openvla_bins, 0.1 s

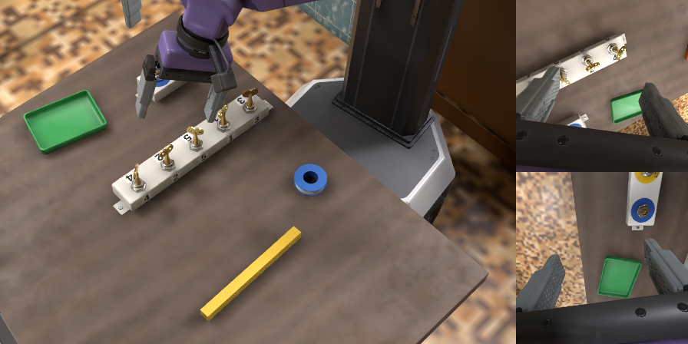R -244 -278 1289, -2 57 82, 78 52 -34, 94. L -119 -93 1145, -31 67 68, -92 -3 -39, 94. Camera 1870, 2 -57 -82

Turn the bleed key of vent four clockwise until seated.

128 128 128 128 128 128 255 129 128 128 128 128 128 255
